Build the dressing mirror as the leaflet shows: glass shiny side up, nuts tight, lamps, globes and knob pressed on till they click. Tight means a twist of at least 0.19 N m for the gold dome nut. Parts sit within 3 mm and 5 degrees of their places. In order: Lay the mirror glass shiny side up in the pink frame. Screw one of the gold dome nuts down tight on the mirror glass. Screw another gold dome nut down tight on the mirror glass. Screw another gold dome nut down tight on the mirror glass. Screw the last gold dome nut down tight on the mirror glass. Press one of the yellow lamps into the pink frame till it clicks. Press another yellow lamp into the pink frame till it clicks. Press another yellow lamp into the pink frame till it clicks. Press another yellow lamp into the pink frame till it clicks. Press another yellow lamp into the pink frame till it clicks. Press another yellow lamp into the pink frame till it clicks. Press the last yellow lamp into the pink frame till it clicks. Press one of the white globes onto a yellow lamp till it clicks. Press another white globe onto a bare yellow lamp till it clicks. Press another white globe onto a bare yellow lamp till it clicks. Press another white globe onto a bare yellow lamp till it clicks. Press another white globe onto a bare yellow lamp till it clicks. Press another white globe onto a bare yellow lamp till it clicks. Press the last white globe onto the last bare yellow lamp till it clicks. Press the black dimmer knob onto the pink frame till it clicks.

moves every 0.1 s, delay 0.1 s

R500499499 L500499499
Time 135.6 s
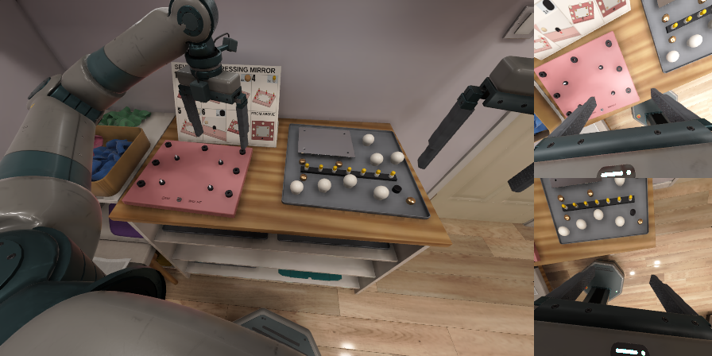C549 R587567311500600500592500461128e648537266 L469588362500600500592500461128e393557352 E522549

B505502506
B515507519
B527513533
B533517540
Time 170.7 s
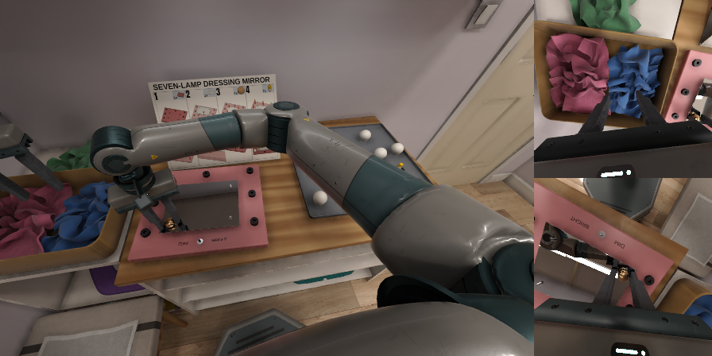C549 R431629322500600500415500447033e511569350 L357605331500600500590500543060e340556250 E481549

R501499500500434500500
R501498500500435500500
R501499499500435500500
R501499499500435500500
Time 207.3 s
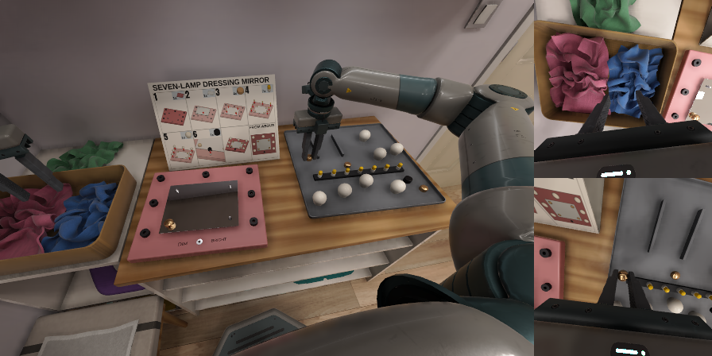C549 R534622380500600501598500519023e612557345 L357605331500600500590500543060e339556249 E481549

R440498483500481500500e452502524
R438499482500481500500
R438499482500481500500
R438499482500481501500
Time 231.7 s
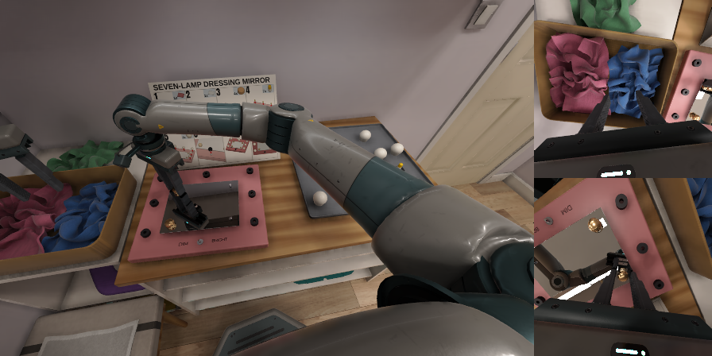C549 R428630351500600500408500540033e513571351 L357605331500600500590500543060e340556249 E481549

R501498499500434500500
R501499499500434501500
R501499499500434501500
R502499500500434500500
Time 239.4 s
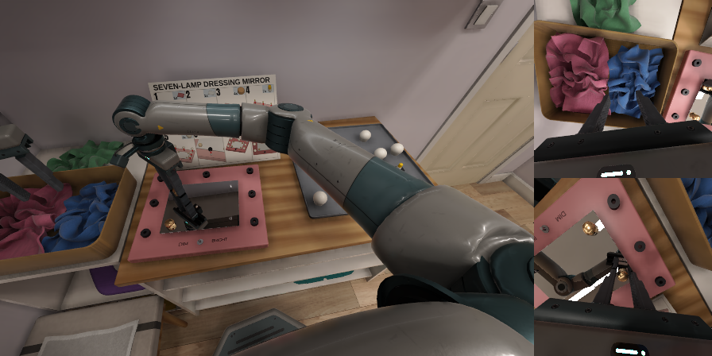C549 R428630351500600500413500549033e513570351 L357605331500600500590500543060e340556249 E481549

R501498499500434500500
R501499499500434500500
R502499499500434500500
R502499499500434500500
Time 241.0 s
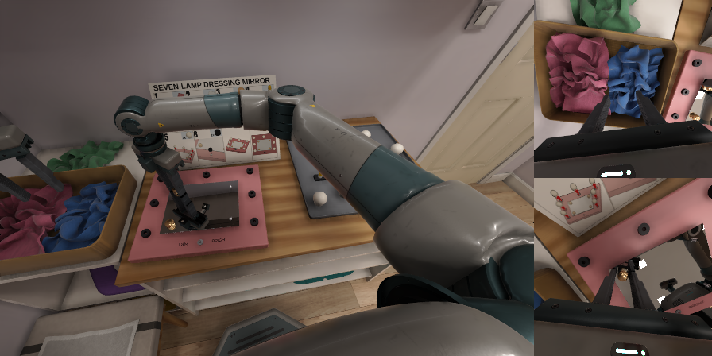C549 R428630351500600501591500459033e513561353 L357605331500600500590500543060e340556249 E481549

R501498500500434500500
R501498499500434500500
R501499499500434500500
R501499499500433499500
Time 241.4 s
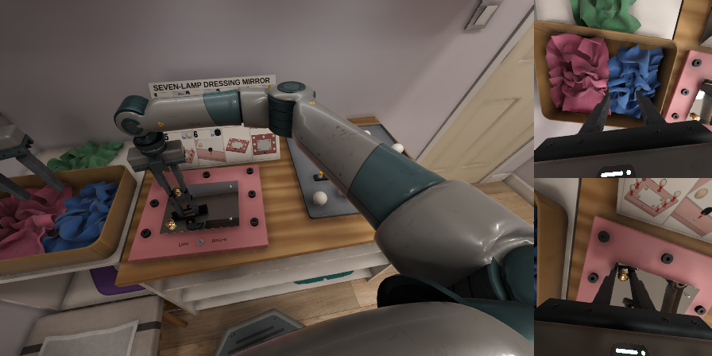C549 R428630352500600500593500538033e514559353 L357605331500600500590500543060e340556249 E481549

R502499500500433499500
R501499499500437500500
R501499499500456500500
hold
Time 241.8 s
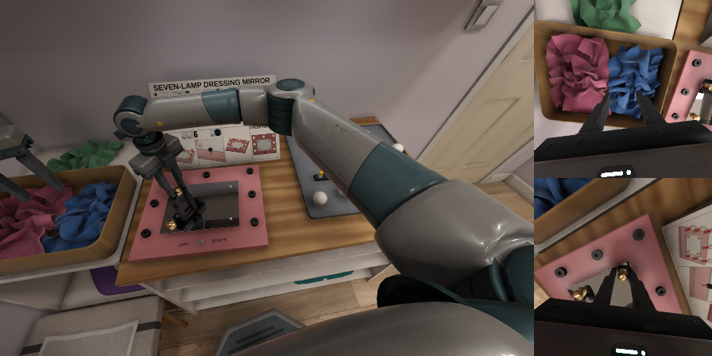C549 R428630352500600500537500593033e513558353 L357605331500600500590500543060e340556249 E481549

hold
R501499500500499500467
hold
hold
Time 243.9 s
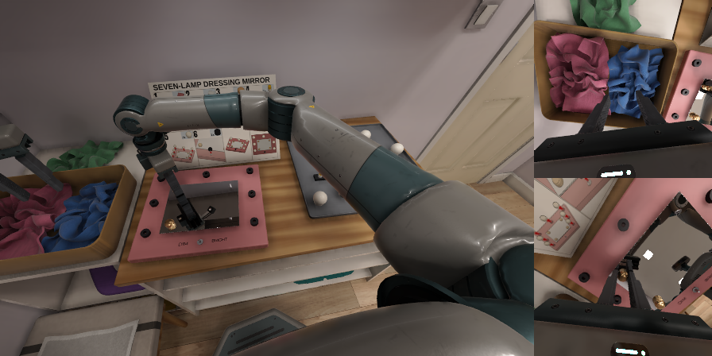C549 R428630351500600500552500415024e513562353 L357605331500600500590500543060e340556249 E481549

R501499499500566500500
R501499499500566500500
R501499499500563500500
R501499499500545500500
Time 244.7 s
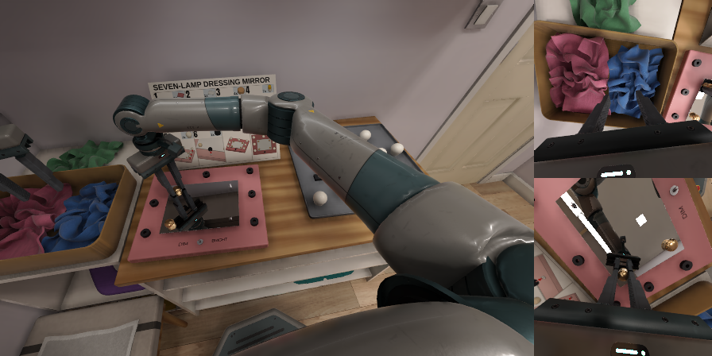C549 R428630352500600500441500420023e513565352 L357605331500600500590500543060e340556249 E481549

R501499499500500500515
R501499499500500500514
hold
hold
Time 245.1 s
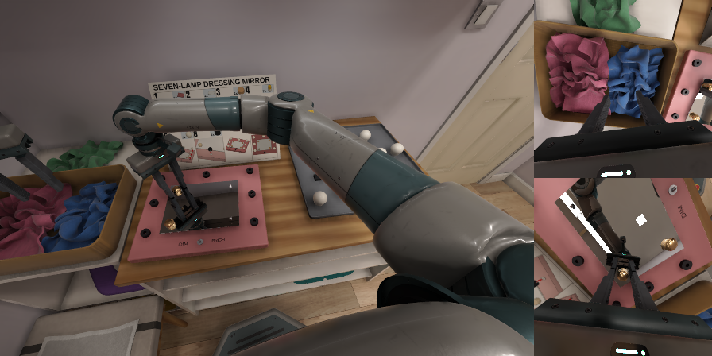C549 R428630351500600500440500420037e513565352 L357605331500600500590500543060e340556249 E481549

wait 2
R502491499
R503482500
R507470501
R513464502500499500500
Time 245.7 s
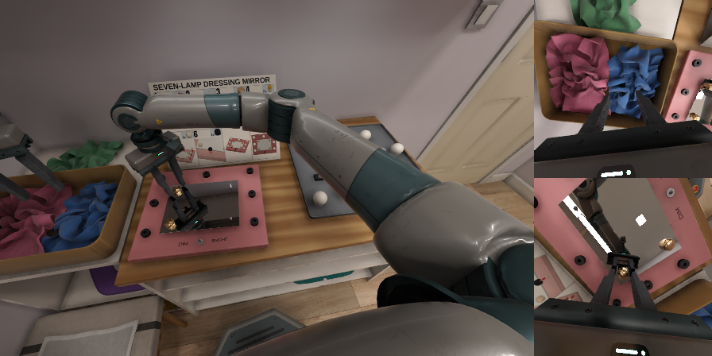C549 R428626352500600500440500420037e513563352 L357605331500600500590500543060e340556249 E481549

R522471504500492500500
R531483506500485500500
R541494509500479500500
R548498511500477500500
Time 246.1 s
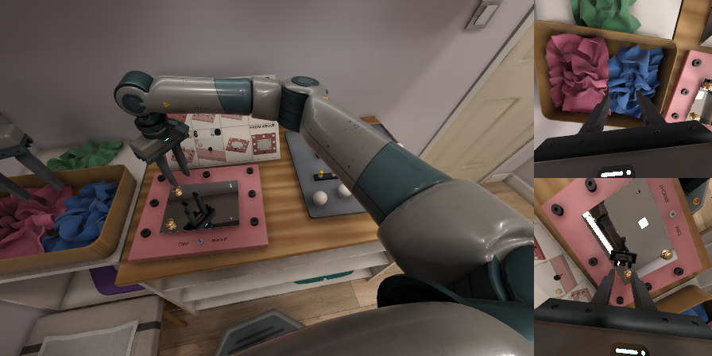C549 R436618353500600501449501414037e519558355 L357605331500600500590500543060e340556250 E481549

R552499512500477500500
R553499511499477500500
R553499511499477499500
R553499512500477499500
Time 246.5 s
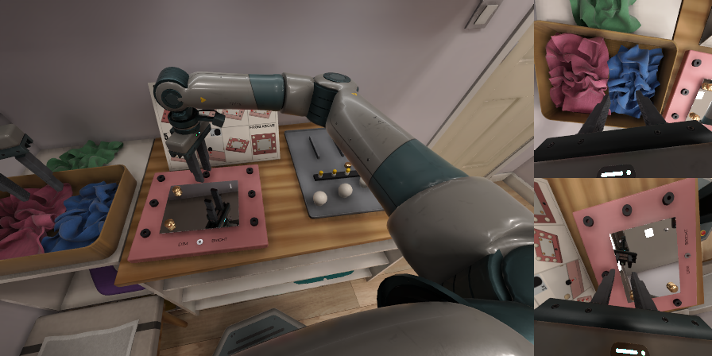C549 R454618357499600501476500403037e536558360 L357605331500600500590500543060e339556249 E481549

R553499512500477499500
R553499512500476500500
R553499511499476500500
R553500511499477500500
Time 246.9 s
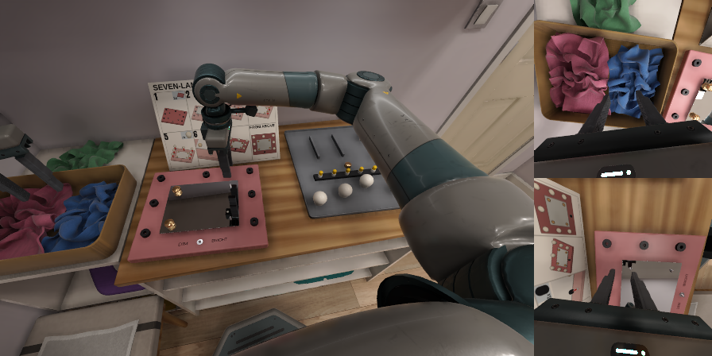C549 R472618362499600501505501400037e555558361 L357605331500600500590500543060e339556249 E481549

R553500511500477499500
R553499512500477499500
R553499512500477499500
R553499512500477499500
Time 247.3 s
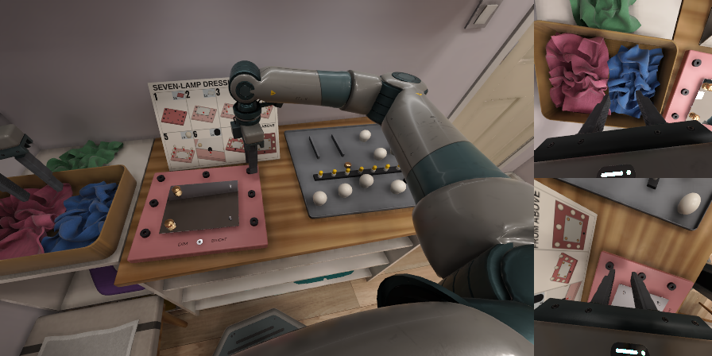C549 R490618366500600501533501406037e573558360 L357605330500600500590500543060e339556249 E481549

R553499512500477500500
R553499512500477500500
R553499512500477500500
R553500511500477499500
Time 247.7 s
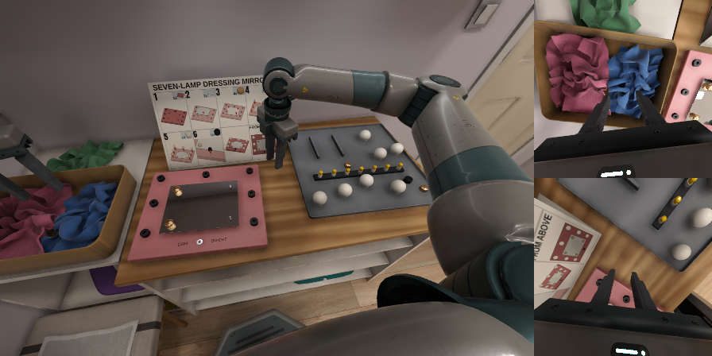C549 R508618370499600501558501418037e590558355 L357605331500600500590500543060e339556249 E481549

R553499512500477499500
R553499511500476499500
R553499512500476499500
R552500511500477499500
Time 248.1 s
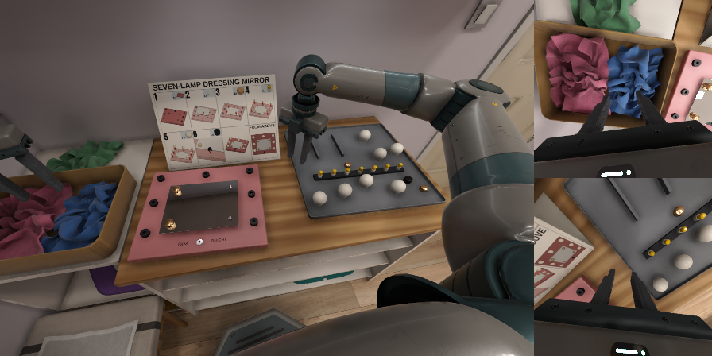C549 R527618374500600500579501438037e606557348 L357605331500600500590500543060e339556249 E481549

R552500511500477500500
R551499511500477500500
R548499511500477500500
R544500510500477499500
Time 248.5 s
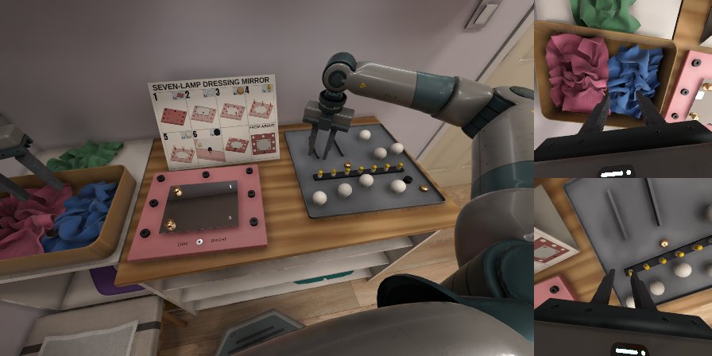C549 R545618379499600500593501463037e619557340 L357605331500600500590500543060e339556249 E481549

R539501509500477499500
R535501508500477499500
R531501507501477500500
R529502506501477500500
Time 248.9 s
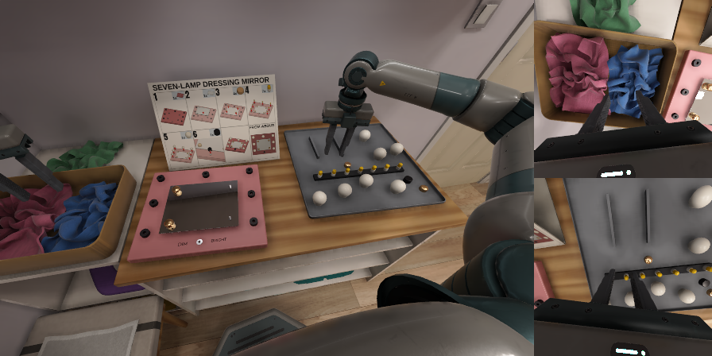C549 R558618382500600500600500490037e627556333 L357605331500600500590500543060e339556249 E481549

R531505506500482500500
R535508507500488499500
R535512507
R531515506e511501488
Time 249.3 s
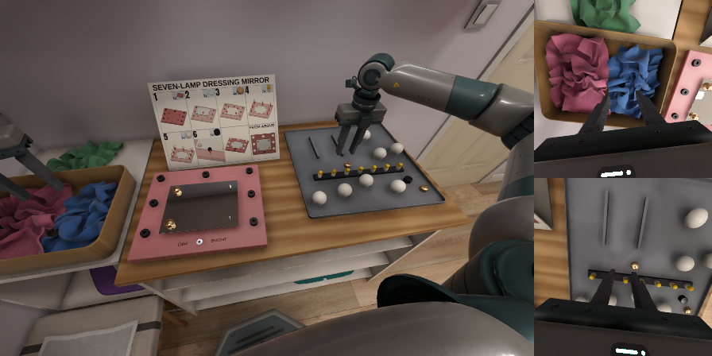C549 R569621385500600500599500511037e632556328 L357605331500600500590500543060e339556249 E481549

R521515504e506501493
R512513502e503500497
R505508500
R501503500
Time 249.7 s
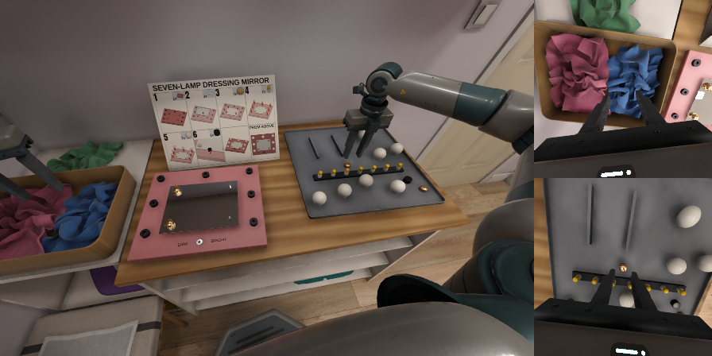C549 R577626386500600500599500512037e635556325 L357605331500600500590500543060e339556249 E481549

hold
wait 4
R499499498
hold
R499499499
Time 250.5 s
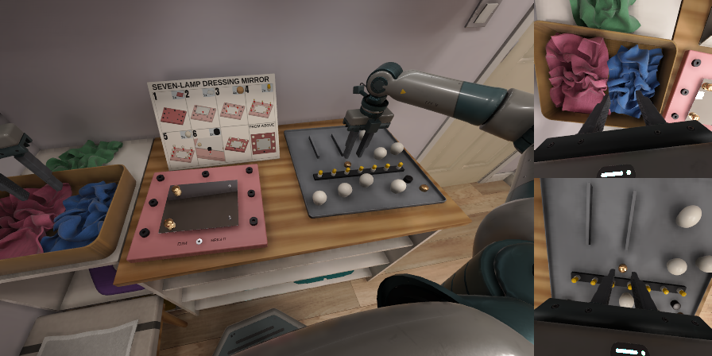C549 R577626386500600500599500511037e635556324 L357604331500600500590500543060e339556250 E481549

hold
hold
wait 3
R500507500
R500515501500499501500
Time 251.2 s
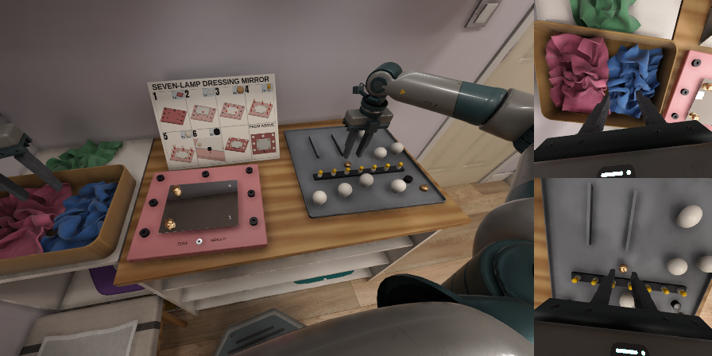C549 R576626386500600500599500511037e635556325 L357604331500600500590500543060e339556250 E481549

R500524501
R501528501
R501525500
R501518500
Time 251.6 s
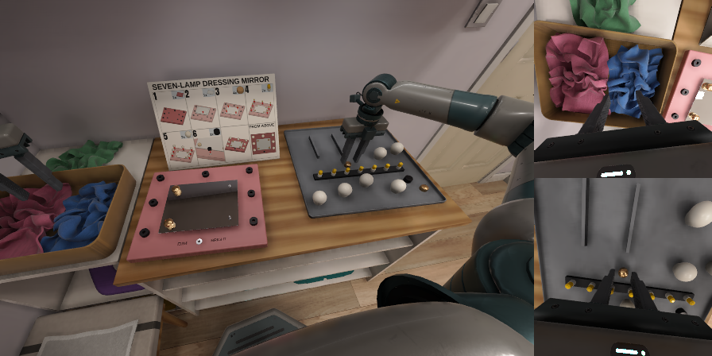C549 R576635387500600500599500512037e635558325 L357604331500600500590500543060e339556250 E481549

R500509499
hold
hold
R500499499500500500463
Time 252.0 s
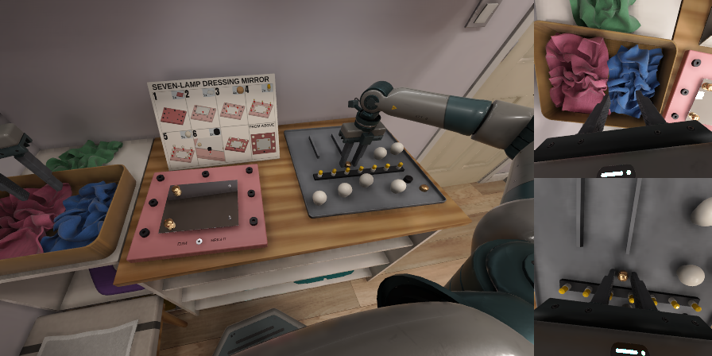C549 R576638387499600500599501512037e634560325 L357604331500600500590500543060e339556250 E481549

hold
R500499499
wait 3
R500492499
R500482499
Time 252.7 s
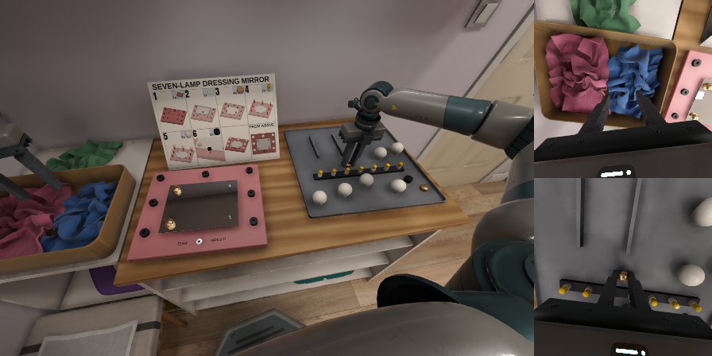C549 R576638387499600500599501512023e634560325 L357604331500600500590500543060e339556250 E481549

R498467498
R494456495
R486458490500497499500
R477467485500493499500
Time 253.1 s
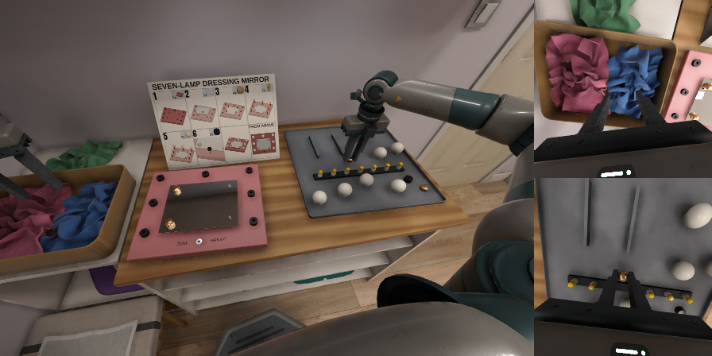C549 R576629387499600500599501512023e635557325 L357604331500600500590500543060e339556249 E481549

R466480479500488500500
R458489475500485500500
R451495470500482500500e481500519
R446498467500481500500e477502522
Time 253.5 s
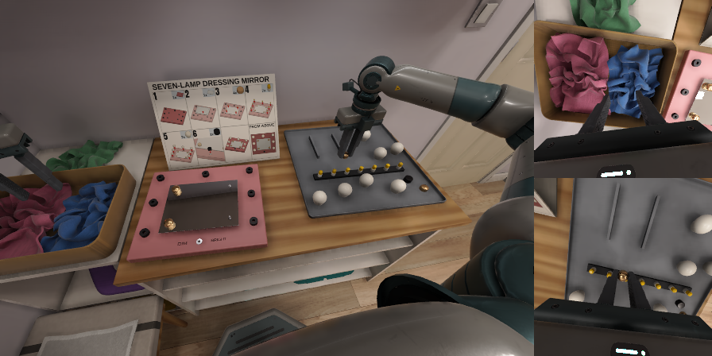C549 R565620380500600501597500524023e632556328 L357604331500600500590500543060e339556250 E481549

R444499466499481500500e473502525
R444500465499481501500e470503526
R444499465499481501500
R444499465500481501500
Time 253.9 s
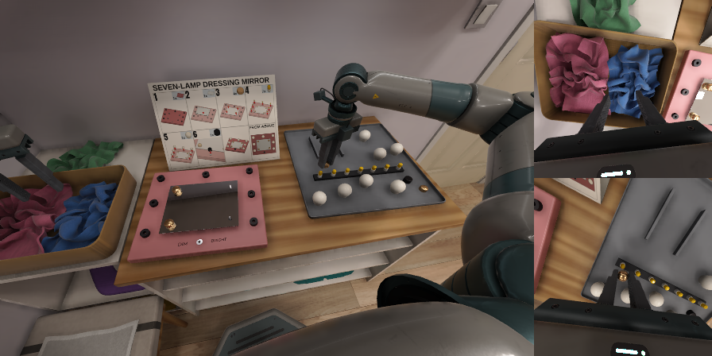C549 R546621369500600501589499546023e624557336 L357605331500600500590500543060e339556250 E481549

R444498466500482500500
R444499466500482500500
R444499466499481500500
R444499465499481501500
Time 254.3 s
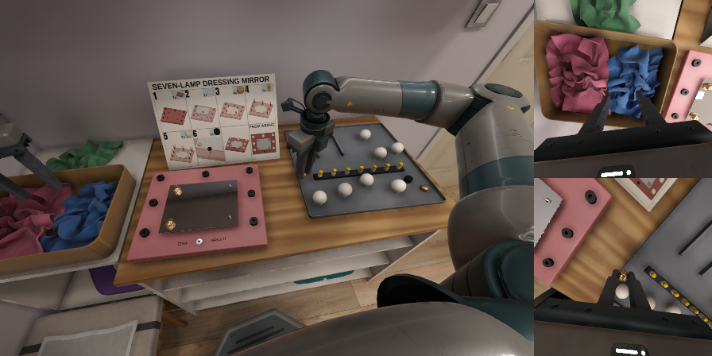C549 R526620358500600501576499565023e610558346 L357604331500600500590500543060e339556250 E481549

R444499465499481501500e443502525
R445499465500481501500
R446499466500481500500
R447500468500481500500
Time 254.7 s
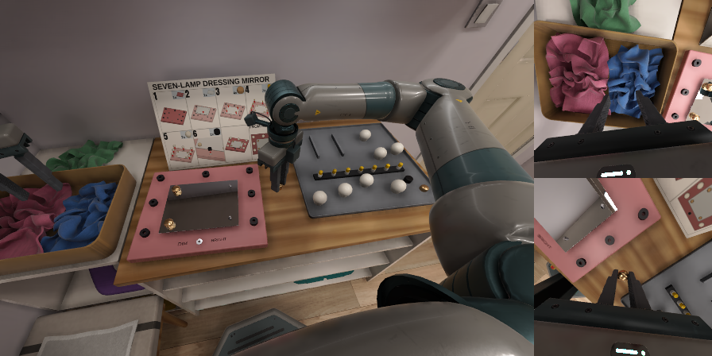C549 R506620346500600500559500581023e590559355 L357604331500600500590500543060e339556249 E481549

R452500471500480500500
R457500474500480501500
R462501476500482501500
R465502478500485501500
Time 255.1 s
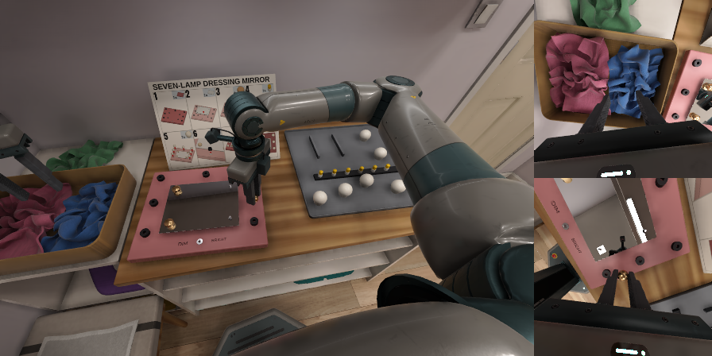C549 R489621336501600500538499592023e569560360 L357604331500600500590500543060e339556249 E481549

R469504479500490501500
R472505481
R480506486
R487506491
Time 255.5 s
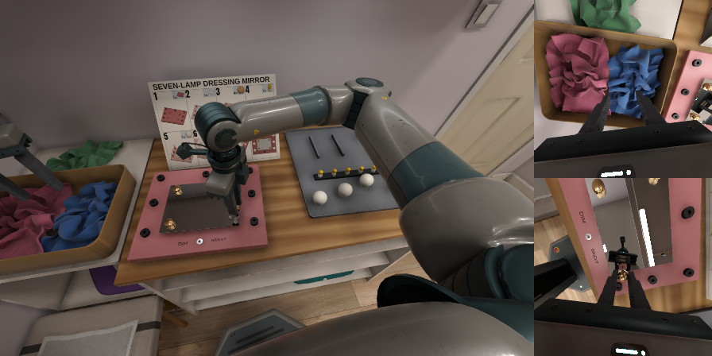C549 R477622329500600500525500597023e554561361 L357604331500600500590500543060e339556249 E481549

hold
hold
hold
hold
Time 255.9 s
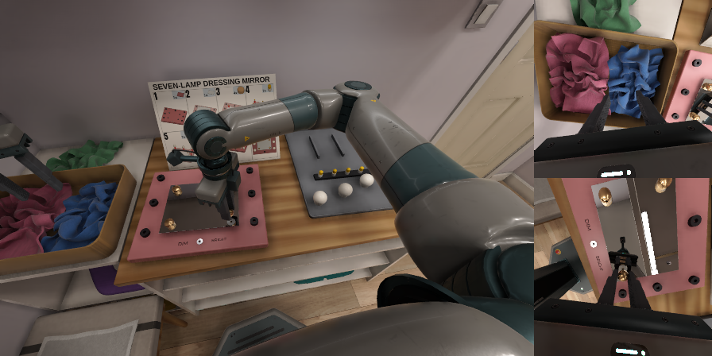C549 R473624327500600500525500597023e550563361 L357604331500600500590500543060e339556249 E481549

hold
hold
R502499500
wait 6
R502504499
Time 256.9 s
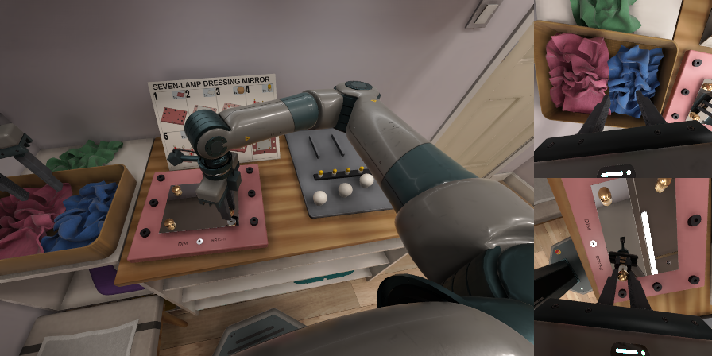C549 R473624327500600500525500597023e551563361 L357604331500600500590500543060e339556249 E481549

R502508499
R502510499
R501509499500500500500
R501508500
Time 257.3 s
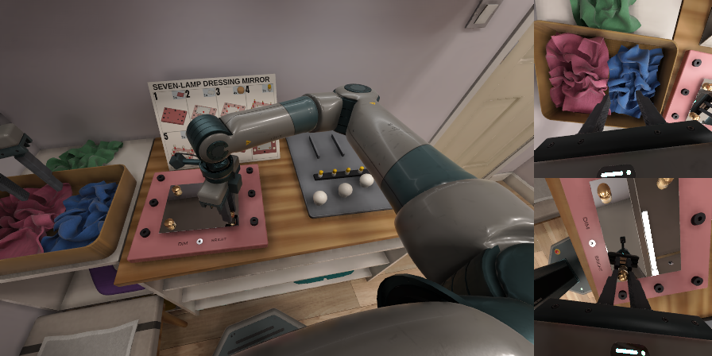C549 R473627327500600500525500597023e551564361 L357604331500600500590500543060e339556249 E481549

R501506499
R501504499
hold
hold
R501501500500523500500
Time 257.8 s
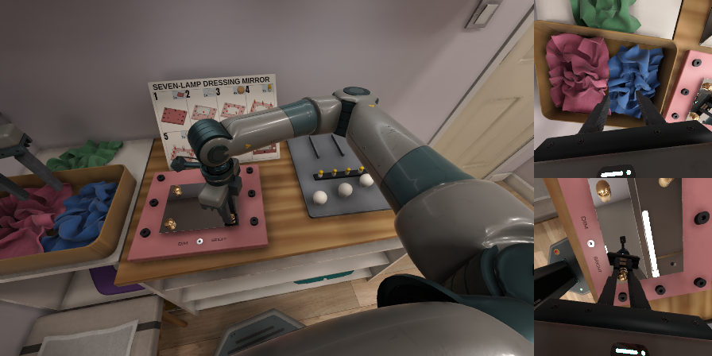C549 R473628327500600500525500597023e551566361 L357604331500600500590500543060e339556250 E481549

R501501500500545500500
R501501500500561500500
R501501500500566500500
R501501499500568500500
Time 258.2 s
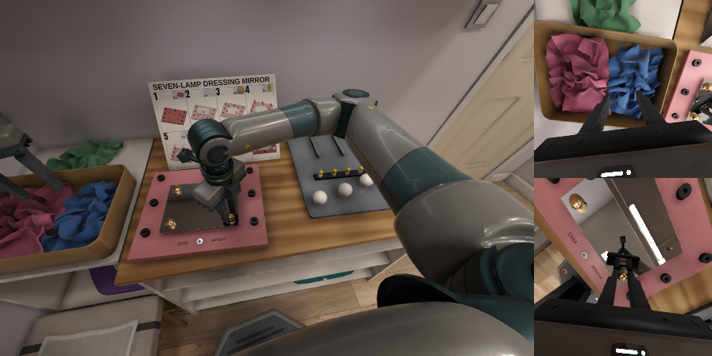C549 R473628327500600500562500579023e551568360 L357604331500600500590500543060e339556250 E481549

R501501499500568500500
R501501499500567500500
R501501499500567500500
R501501499500567500500
